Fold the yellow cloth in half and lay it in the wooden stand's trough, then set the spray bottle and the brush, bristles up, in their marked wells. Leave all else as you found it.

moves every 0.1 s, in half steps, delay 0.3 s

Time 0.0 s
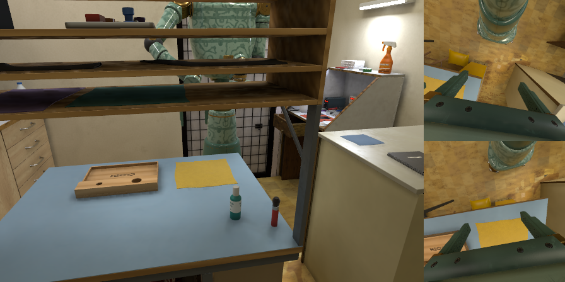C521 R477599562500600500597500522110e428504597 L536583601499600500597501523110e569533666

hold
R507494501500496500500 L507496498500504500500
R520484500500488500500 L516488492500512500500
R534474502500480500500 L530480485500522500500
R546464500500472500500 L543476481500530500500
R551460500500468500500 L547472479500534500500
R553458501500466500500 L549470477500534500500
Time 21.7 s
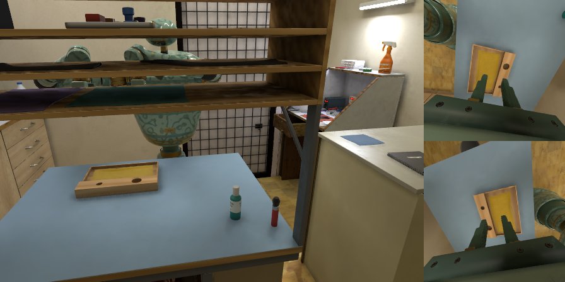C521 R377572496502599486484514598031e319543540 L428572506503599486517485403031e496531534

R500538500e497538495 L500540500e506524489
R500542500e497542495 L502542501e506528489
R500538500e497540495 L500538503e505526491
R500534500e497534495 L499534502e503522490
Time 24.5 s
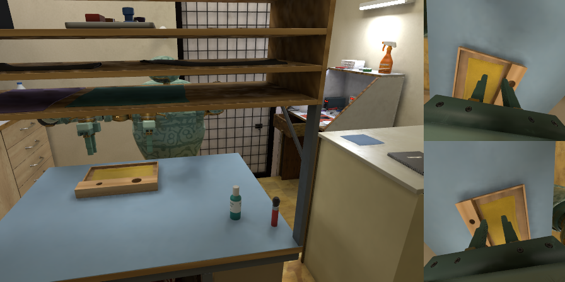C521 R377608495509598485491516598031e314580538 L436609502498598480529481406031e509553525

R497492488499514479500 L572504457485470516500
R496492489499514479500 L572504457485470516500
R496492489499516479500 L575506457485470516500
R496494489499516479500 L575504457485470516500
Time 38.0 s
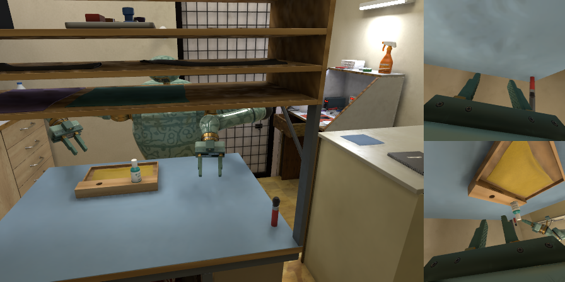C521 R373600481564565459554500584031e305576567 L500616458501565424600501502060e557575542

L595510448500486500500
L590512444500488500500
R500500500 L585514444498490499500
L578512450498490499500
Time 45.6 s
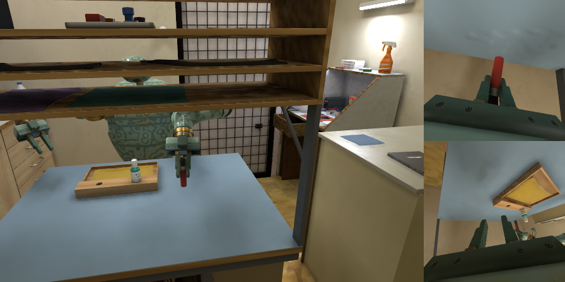C521 R338601484564565458555500583031e271576571 L473601432502564423600500503019e512570535

L394500544502514501500e468484485
L395498542502514501500
L397498543500514500500
L397500543500514500500
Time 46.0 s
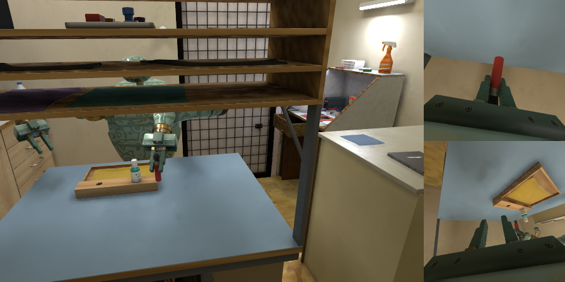C521 R338600484564565458555500583031e271576571 L450601441494564423600500492019e508567533

L397500543500514500500
L397498543500514500500
L397498543500516500500
L398500545500514500500e443488485
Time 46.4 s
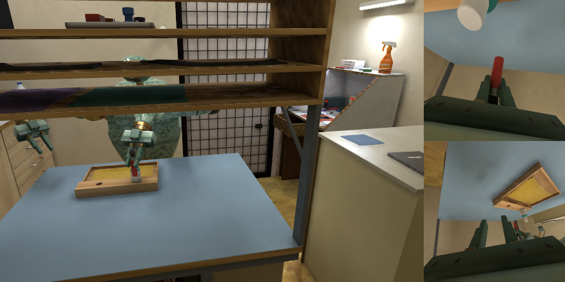C521 R338601484564565458555500583031e271576571 L428601450486564425598500482019e499565529

L400504543502514501500e437490486
L407518541500514500500e442504487
L419534535499512502500e449518488
L445540525499508502500
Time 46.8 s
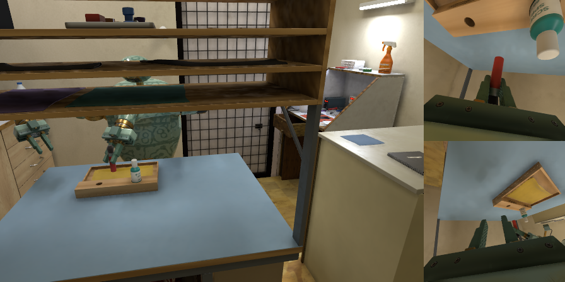C521 R338601484563565458555500583031e271576571 L402602461478565427595500470019e483563525

L470534515500504500500
L487522507
L495510503
hold
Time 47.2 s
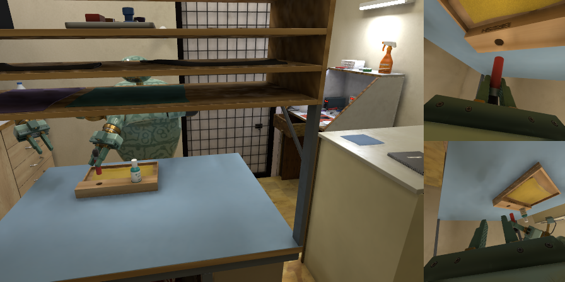C521 R338601484564565458555500583031e271576571 L389609466473564428594500465019e475567522

hold
hold
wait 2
L501516498
L501532496
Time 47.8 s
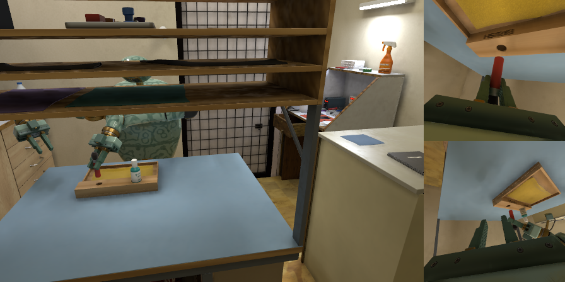C521 R338601484564565458555500583031e271576571 L389611466473565429593500464019e474568522

L500532497
L500524500
L502520501
L502518501
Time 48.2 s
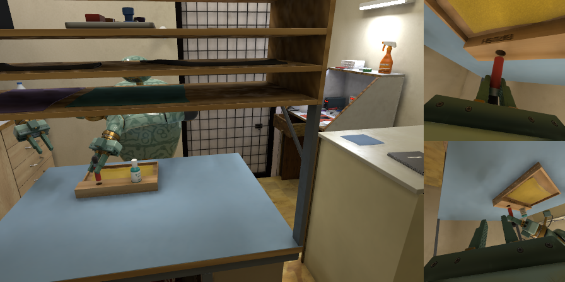C521 R338601484564565458555500583031e271576571 L389616466473565429593500464019e474571522

L500512500
hold
hold
hold
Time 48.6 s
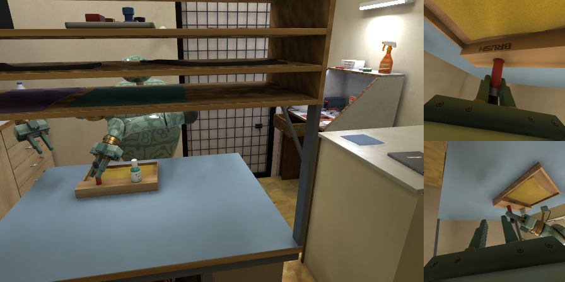C521 R338601484564565458555500583031e271576571 L389620466473564428593500464019e474573521

L502510501
L502520501
L500524503
L500522503500500500524
L499512502
